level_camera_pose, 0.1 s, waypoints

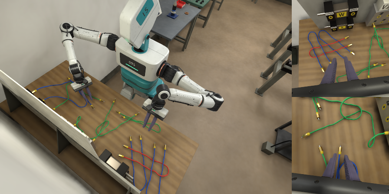R -329 1022 660, 19 95 -26, -78 -1 -63, 26. L 88 855 384, -20 93 -30, -83 0 56, 26. Base. Camera 1095, 8 82 57, 100 -9 0
R418756415519595474422499437026 L522714346480593470417500556026 B500500500

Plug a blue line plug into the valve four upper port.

R418757415519595475422499437026
